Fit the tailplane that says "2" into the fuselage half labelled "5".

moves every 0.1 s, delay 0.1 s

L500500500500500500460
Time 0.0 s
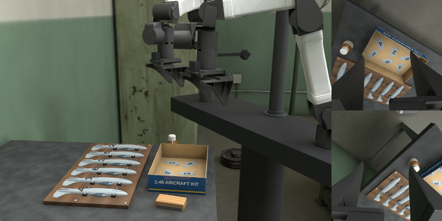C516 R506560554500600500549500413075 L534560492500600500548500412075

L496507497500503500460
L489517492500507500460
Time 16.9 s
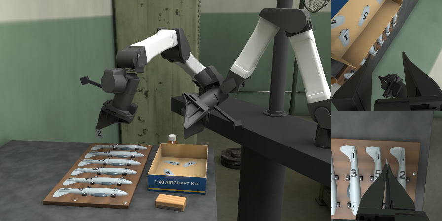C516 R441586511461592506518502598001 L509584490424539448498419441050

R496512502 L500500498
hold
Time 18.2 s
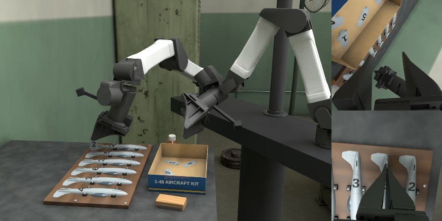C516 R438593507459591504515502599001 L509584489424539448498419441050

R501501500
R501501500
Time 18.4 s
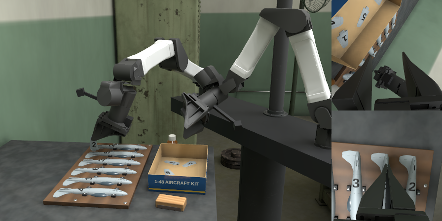C516 R438594507459591504515502599001 L509584489424539448498419441050

hold
R500499499500500500500
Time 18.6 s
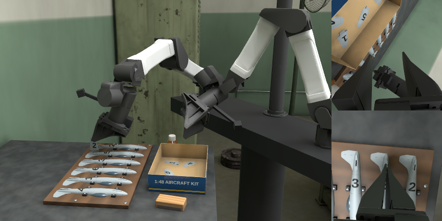C516 R438594507459591504515502599001 L509584489424539448498419441050

hold
hold
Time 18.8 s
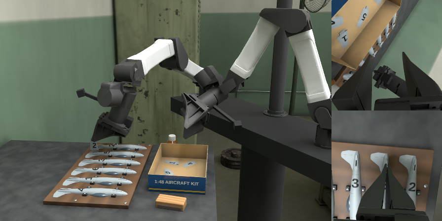C516 R438594507459591504515502599001 L509584489424539448498419441050

R501501500
hold
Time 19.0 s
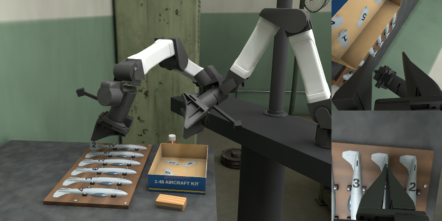C516 R438594506459591504515502599001 L509584489424539448498419441050

hold
R500500500
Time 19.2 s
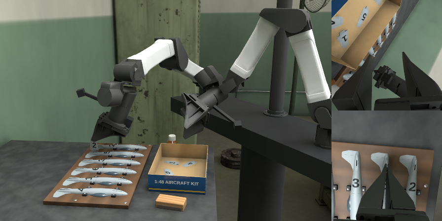C516 R438594506459591504515502599001 L509584489424539448498419441050

R500500501
hold
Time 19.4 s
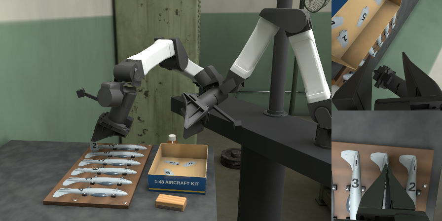C516 R438594507459591504515502599001 L509584489424539448498419441050

R501500500
hold
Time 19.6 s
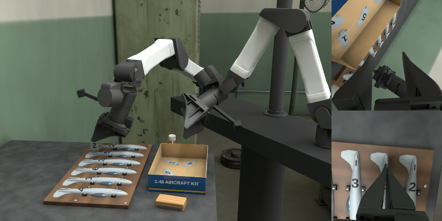C516 R438594507459591504515502599001 L509584489424539448498419441050

hold
R501501500
R501503501
R501505501
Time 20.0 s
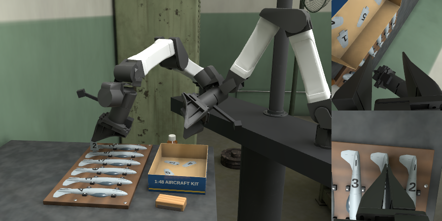C516 R438594507459591504515502599001 L509584489424539448498419441050

R502506500
R501505501
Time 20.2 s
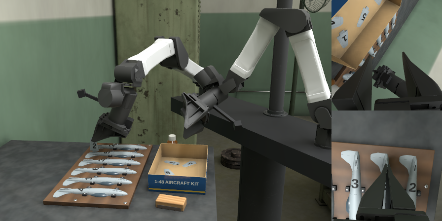C516 R438595507458591504515503599001 L509584489424539448498419441050

hold
hold
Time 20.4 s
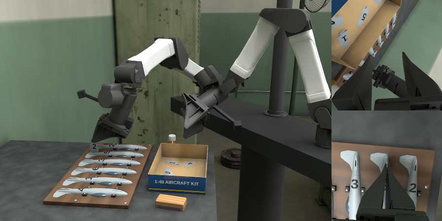C516 R438595507458591504515503599001 L509584489424539448498419441050

hold
R502504501
R502505500
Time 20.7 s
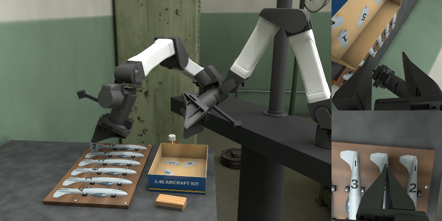C516 R438595507458591504515503599001 L509584489424539448498419441050

R501506501
R501506501
